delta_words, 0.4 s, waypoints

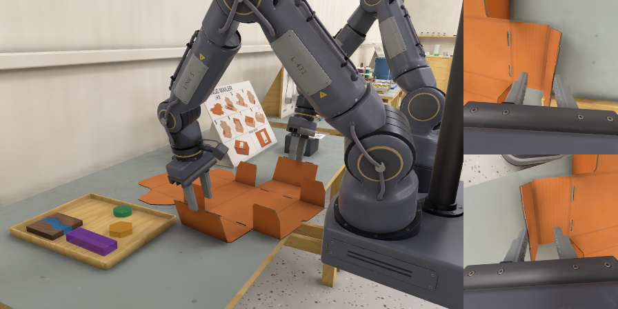R 212 367 1202, -18 96 -23, -59 -29 -76, 41. L -64 367 849, 18 96 23, -59 29 -76, 41. Base. Camera 462, 1 29 96, 100 -2 0

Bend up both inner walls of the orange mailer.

R left 28 down 3 near 35 tipnear 14 tipleft 11 close 11 L right 28 down 3 away 36 tipaway 14 tipright 11 close 11 B500500500
